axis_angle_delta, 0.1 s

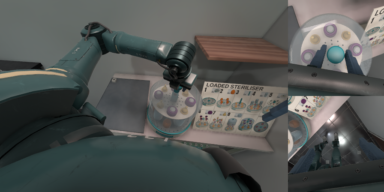R 404 -213 357, 0 0 -100, 0 -100 0, 110. L 450 113 292, 50 0 -87, -1 -100 0, 46. Base. Head 36 49. Camera 92 47 597, 53 39 -75, 59 -80 0

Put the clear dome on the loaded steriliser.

right position: 0.0 0.0 0.0
left position: 0.0 0.0 2.3; rotation: 0.61 0.47 -0.64 0.1
